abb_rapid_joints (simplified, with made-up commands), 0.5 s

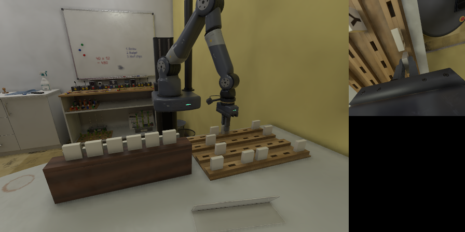R joints -35 51 103 0 26 -60, 374 219 50, 0 0 -100, -100 -9 0, 12. Torso joints 534. Base. Camera 1018 -149 359, -93 17 -32, 19 98 -3
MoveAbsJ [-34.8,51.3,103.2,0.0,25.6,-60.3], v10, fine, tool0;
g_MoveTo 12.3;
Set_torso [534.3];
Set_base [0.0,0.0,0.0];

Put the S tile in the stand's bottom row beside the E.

MoveAbsJ [-32.5,41.2,105.3,0.0,33.6,-62.6], v150, fine, tool0;
g_MoveTo 0.0;
